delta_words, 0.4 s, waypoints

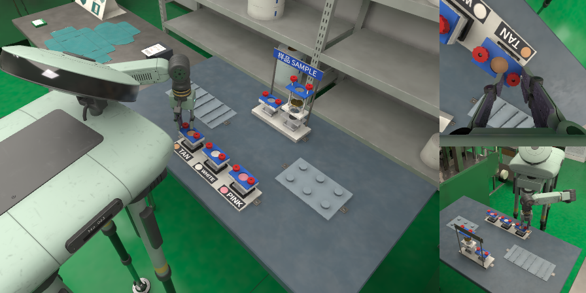R -131 801 866, 0 100 0, -99 0 16, 34. Base. Camera 899, 0 73 68, 100 0 0

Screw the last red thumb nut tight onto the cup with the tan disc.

R away 1 ccw 51
